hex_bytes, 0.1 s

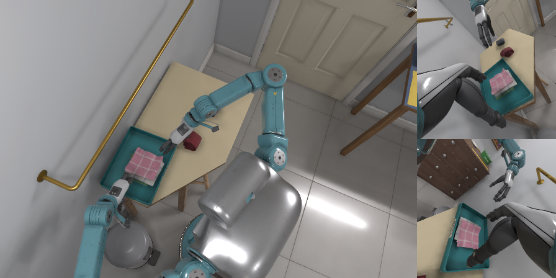R -23 1191 495, -23 97 6, -70 -12 -70, 96, tips 15 -12 123, 21 105 124, 4 107 126. L -201 1198 286, 1 100 10, -23 10 -97, 96, tips 15 12 123, 22 -105 125, 4 -106 126. Base. Camera 2213, 9 91 40, 100 -10 0

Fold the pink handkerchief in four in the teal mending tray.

81F8097D57F980883300080080080080080080080080080081F8827D381C8067F1000800800800800800800800800800800800800
